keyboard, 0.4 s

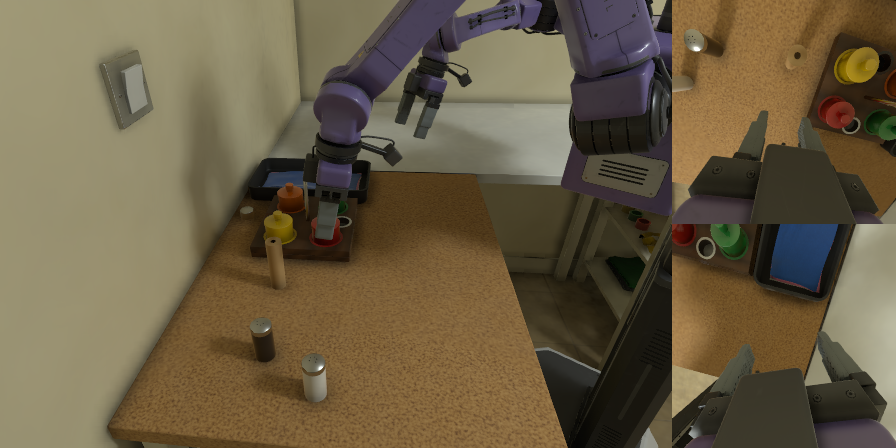R 169 369 987, -30 95 -10, -31 0 95, 92. L -28 391 604, -17 98 1, 3 0 100, 45. Base. Camera 532, -1 55 84, 100 3 0

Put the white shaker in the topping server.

L> a4 f4 s76 l3
